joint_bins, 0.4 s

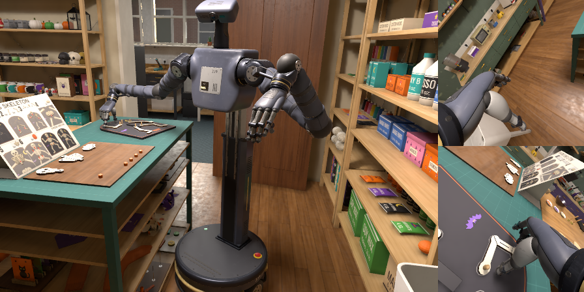R joints -27 53 64 53 84 -92 -88, 198 -731 902, 1 2 -100, 92 40 2, 69, tips 16 -10 124, 16 104 124, 7 44 74, -9 40 66, -21 39 60. L joints 1 57 37 122 66 -100 10, 409 459 1126, 0 0 -100, -100 0 0, 96, tips 15 12 123, 21 -106 124, 4 -106 125, -13 -107 122, -28 -104 102. Torso joints 767. Base. Camera 1185 927 1382, -74 -60 -32, -64 77 3

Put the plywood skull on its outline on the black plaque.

126 122 130 170 126 127 165 131 128 135 128 127 119 129 128 128 128 128 128 128 128 128 128 128 128 127 128 128 128 128 255 128 128 128 128 128 128 128 128 128 128 128 128 128 128 128 128 128 128 128
